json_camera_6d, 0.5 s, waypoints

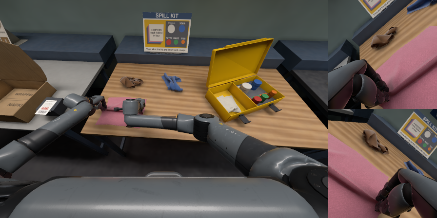R -166 8 748, 0 55 83, 10 -83 55, 0, tips 17 33 125, 24 49 125, 6 48 125, -14 43 56. L -413 -11 760, 0 55 83, -9 83 -55, 0, tips 16 -36 124, 24 -50 125, 6 -48 125, -14 -43 56. Base. Head 0 55. Camera 659, 0 -57 -82
{"right": {"position": [-0.166, 0.008, 0.748], "rotation": [-0.995, -0.083, 0.060, 0.103, -0.830, 0.549], "gripper": 0.000, "thumb": [0.017, 0.033, 0.125], "index": [0.024, 0.049, 0.125], "middle": [0.006, 0.048, 0.125], "ring": [-0.014, 0.043, 0.056]}, "left": {"position": [-0.413, -0.011, 0.760], "rotation": [0.996, 0.073, -0.045, -0.086, 0.830, -0.552], "gripper": 0.000, "thumb": [0.016, -0.036, 0.124], "index": [0.024, -0.050, 0.125], "middle": [0.006, -0.048, 0.125], "ring": [-0.014, -0.043, 0.056]}, "base": [0.000, 0.000, 0.000], "head": [0.001, 0.961]}

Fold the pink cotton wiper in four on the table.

{"right": {"position": [-0.165, -0.011, 0.721], "rotation": [-0.995, -0.083, 0.061, 0.103, -0.830, 0.549], "gripper": 0.000, "thumb": [0.018, 0.055, 0.118], "index": [0.023, 0.039, 0.120], "middle": [0.006, 0.040, 0.120], "ring": [-0.013, 0.042, 0.057]}, "left": {"position": [-0.414, -0.030, 0.734], "rotation": [0.996, 0.074, -0.045, -0.087, 0.829, -0.552], "gripper": 0.000, "thumb": [0.019, -0.058, 0.117], "index": [0.023, -0.039, 0.121], "middle": [0.006, -0.039, 0.120], "ring": [-0.013, -0.043, 0.056]}, "base": [0.000, 0.000, 0.000], "head": [0.001, 0.961]}
